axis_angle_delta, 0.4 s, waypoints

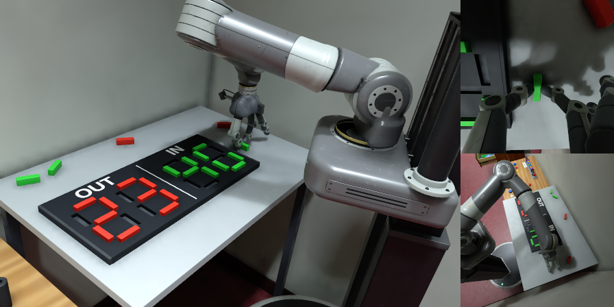R 397 -312 830, -2 -5 -100, -33 -94 5, 10, tips 0 -18 175, 30 117 163, 0 16 177, -30 112 167. Camera 154 883 1439, 20 -86 -48, -95 -28 11

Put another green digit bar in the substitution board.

position: 0.5 0.5 2.8; rotation: -0.19 -0.43 -0.88 0.2; gripper: 0.0; thumb: 0.0 1.1 -0.4; index: 0.0 -1.2 0.8; middle: 0.0 -1.7 -0.7; ring: 0.0 -0.4 0.3
